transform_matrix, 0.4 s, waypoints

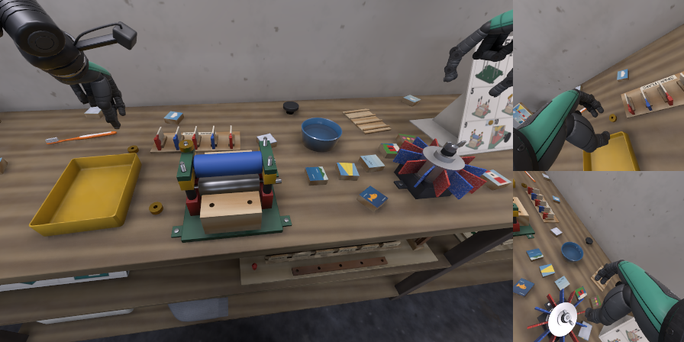R 498 -454 244, 0 0 -100, 91 42 0, 57, tips 15 11 125, 24 82 126, 6 83 126, -10 40 66, -21 40 59. L 608 243 140, 0 1 -100, -97 -24 0, 37, tips 16 -21 124, 24 -73 126, 6 -73 126, -10 -40 66, -21 -40 59. Base. Head -7 36. Camera 161 -11 394, 69 -10 -71, -12 -99 2
right matrix: -0.421 0.907 0.003 0.498 0.907 0.421 0.002 -0.454 0.001 0.004 -1.000 0.244; gripper: 0.057; thumb: 0.015 0.011 0.125; index: 0.024 0.082 0.126; middle: 0.006 0.083 0.126; ring: -0.010 0.040 0.066; little: -0.021 0.040 0.059
left matrix: 0.240 -0.971 -0.003 0.608 -0.971 -0.240 0.012 0.243 -0.012 0.000 -1.000 0.140; gripper: 0.037; thumb: 0.016 -0.021 0.124; index: 0.024 -0.073 0.126; middle: 0.006 -0.073 0.126; ring: -0.010 -0.040 0.066; little: -0.021 -0.040 0.059
base: 0.000 0.000 0.000
head: -0.121 0.621

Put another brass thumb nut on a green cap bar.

right matrix: -0.421 0.907 0.002 0.498 0.907 0.421 0.003 -0.454 0.001 0.003 -1.000 0.243; thumb: 0.015 0.010 0.125
left matrix: 0.504 -0.863 -0.006 0.638 -0.863 -0.504 0.015 0.273 -0.016 -0.003 -1.000 0.065; ring: -0.010 -0.040 0.065
head: -0.123 0.621
